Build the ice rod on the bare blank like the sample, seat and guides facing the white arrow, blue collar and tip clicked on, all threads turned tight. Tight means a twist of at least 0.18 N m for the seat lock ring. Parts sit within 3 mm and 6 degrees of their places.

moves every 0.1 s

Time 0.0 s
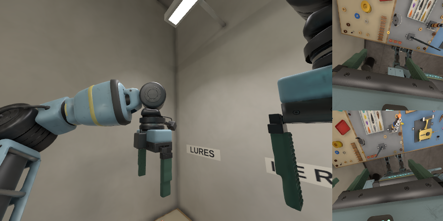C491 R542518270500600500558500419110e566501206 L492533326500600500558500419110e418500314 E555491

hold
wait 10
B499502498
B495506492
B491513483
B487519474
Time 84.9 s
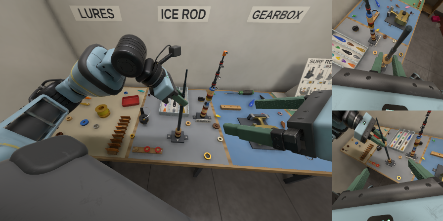C546 R541543291455563564582500558109e628539222 L517565326567573513519501402027e411559323 E526546

hold
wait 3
L500501500
L500503500500499501500
L499505500
L500508500
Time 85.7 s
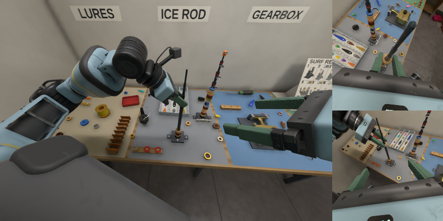C546 R541543291455563564582500558109e628539222 L516566326566574514520501402027e411559323 E526546

L500516500
L500524500
L500534500e490513493
L500542500
L500546501
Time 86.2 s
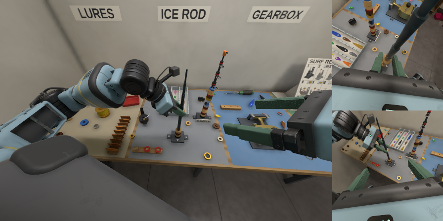C546 R541543291455563564582500558109e628539222 L516581326566574514520501402027e408565320 E526546

L500545501
L499544500
L499539500
L500532501
L500522501
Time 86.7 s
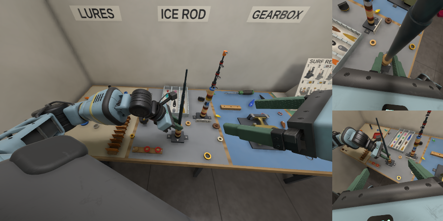C546 R541543291455563564582500558109e628539222 L516602326566574514520501402027e404575315 E526546

L500513501
L499507501
L500503501
hold
hold
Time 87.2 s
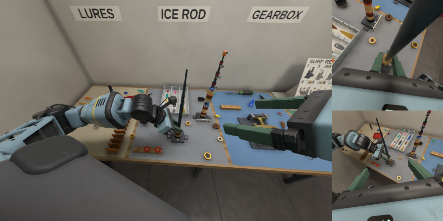C546 R541543291455563564582500558109e628539222 L516606326566574514519501402027e404577314 E526546

L500501501500500500515
hold
hold
hold
L500499499
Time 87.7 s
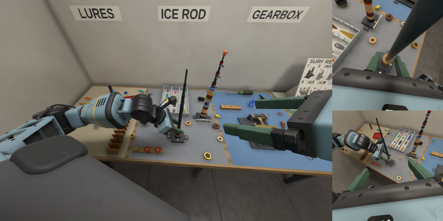C546 R541543291455563564582500558109e628539222 L516606326566574514519501402042e404577313 E526546

hold
L496499499
L490498498
L482497496499500500500
L474496495
